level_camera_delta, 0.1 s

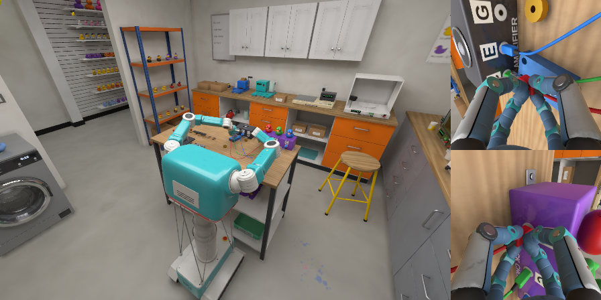R 329 759 1412, 43 62 65, 83 -55 -2, 5, tips 0 -14 121, 5 0 115, 0 4 116, -16 0 122. L 86 734 1485, 37 71 60, 33 50 -80, 4, tips 0 14 122, 6 0 117, 0 -3 116, -16 0 123. Base. Camera 806, 0 52 85, 100 1 0

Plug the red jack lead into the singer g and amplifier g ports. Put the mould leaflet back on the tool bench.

R501502500500500500495t500505497i494500497m500494497r510500495 L500500500500500500496t497481488i475500479m500522480r539491465 B500500500
